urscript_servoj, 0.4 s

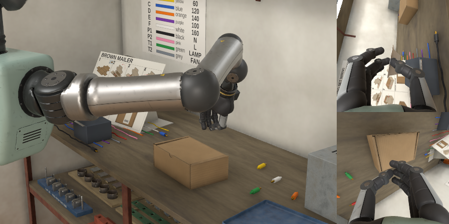R joints 112 73 -101 98 -72 26 51, 551 -357 1053, 24 47 -85, 26 81 52, 0, tips 0 -7 144, 23 2 146, 0 7 147, -23 3 146. L joints 84 88 -114 113 11 32 78, 538 263 1024, 53 -83 -14, -17 5 -98, 0, tips 0 2 140, 23 -28 147, 0 -12 143, -23 -28 146. Torso joints 713. Base. Camera -781 -1252 1591, 75 60 -30, 62 -78 -1
servoj([1.9511, 1.2770, -1.7568, 1.7038, -1.2631, 0.4620, 0.8864]) # right
rq_move(255) # right
set_thumb([0.000, -0.007, 0.144]) # right
set_index([0.023, 0.002, 0.146]) # right
set_middle([0.000, 0.007, 0.147]) # right
set_ring([-0.023, 0.003, 0.146]) # right
servoj([1.4675, 1.5273, -1.9820, 1.9698, 0.1875, 0.5554, 1.3664]) # left
rq_move(255) # left
set_thumb([0.000, 0.002, 0.140]) # left
set_index([0.023, -0.028, 0.147]) # left
set_middle([0.000, -0.012, 0.143]) # left
set_ring([-0.023, -0.028, 0.146]) # left
set_torso([0.713])
set_base([0.000, 0.000, 0.0000])

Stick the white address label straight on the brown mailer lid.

servoj([1.9434, 1.2654, -1.7543, 1.7023, -1.2510, 0.4562, 0.9007]) # right
rq_move(254) # right
set_thumb([0.000, -0.006, 0.143]) # right
set_middle([0.000, 0.004, 0.146]) # right
servoj([1.4848, 1.3533, -2.0423, 2.0831, 0.2586, 0.2995, 1.3609]) # left
set_thumb([0.000, -0.004, 0.137]) # left
set_middle([0.000, -0.004, 0.139]) # left
set_base([0.000, 0.000, 0.0004])
